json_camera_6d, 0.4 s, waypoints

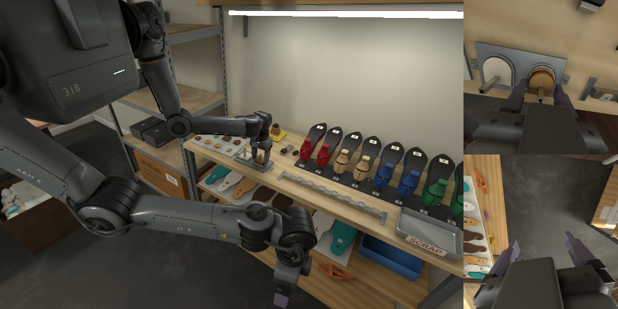R 132 314 552, 4 81 59, -36 56 -75, 94. L 139 20 1073, 4 81 59, 79 33 -51, 57. Base. Camera 699, -4 -81 -59
{"right": {"position": [0.132, 0.314, 0.552], "rotation": [0.931, 0.185, -0.315, -0.364, 0.559, -0.745], "gripper": 0.094}, "left": {"position": [0.139, 0.020, 1.073], "rotation": [0.606, -0.487, 0.629, 0.794, 0.330, -0.510], "gripper": 0.057}, "base": [0.000, 0.000, 0.000]}

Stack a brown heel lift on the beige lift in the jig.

{"right": {"position": [0.132, 0.314, 0.552], "rotation": [0.931, 0.185, -0.315, -0.364, 0.559, -0.745], "gripper": 0.094}, "left": {"position": [0.138, 0.003, 1.062], "rotation": [0.606, -0.487, 0.629, 0.794, 0.329, -0.511], "gripper": 0.057}, "base": [0.000, 0.000, 0.000]}
